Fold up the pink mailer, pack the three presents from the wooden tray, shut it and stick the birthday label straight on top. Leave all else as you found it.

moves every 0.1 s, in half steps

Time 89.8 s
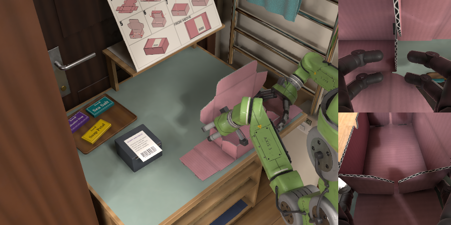C545 R575777519429550450442500582126t518420639i518574643m482575643r482429646e644720482 L529768496466581548419500442032t518524631i518477630m482475630r482524630e576735395

L493458469499492494500
L447450454497480482500m500501500
L424454462495470472500
L430466484492464467500
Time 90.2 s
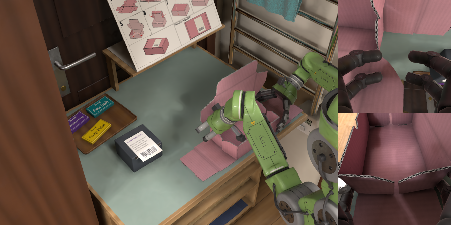C545 R575776519430550450442500581126t518420639i518574643m482575643r482429646e644720482 L522759489469585543427508432034t518525631i518475630m482474631r482525630e573731397

L449478511490460467500
L465484532488458468500
L473490519488448468500
L478494477488432466500
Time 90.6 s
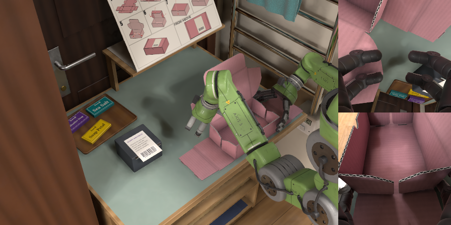C545 R575777519429550450443501582126t518420639i518575643m482575643r482428646e644721481 L513756492480594528456517412034t518525631i518475630m482475630r482525630e563722412

L478506445486420468500t500505499i500494500m500494500r500506500
L474520433487416470500t500510504i500489506m500486506r500512506
L472540430486416476500t500512509i500484513m500482512r500516513
L470560430483416483500t500516515i500482515m500480515r500517514
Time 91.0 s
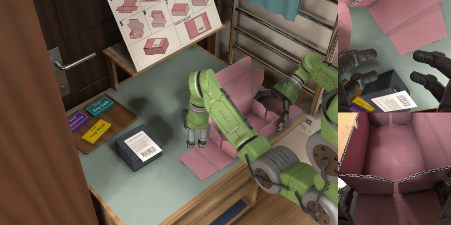C545 R575777519429550450443500582126t518420639i518574643m482574643r482429646e644721481 L508760479490599510517511402053t518534635i518465636m482464636r482535636e559716412

L473562440484426489500t500516511i500479511m500482510r500518510
L480550453488444492500t500517506i500482505m500484505r500517505
L489530469493466495500t500520502i500483501m500485502r500518502
L496512487496486499500t500520500i500484499m500484500r500518500
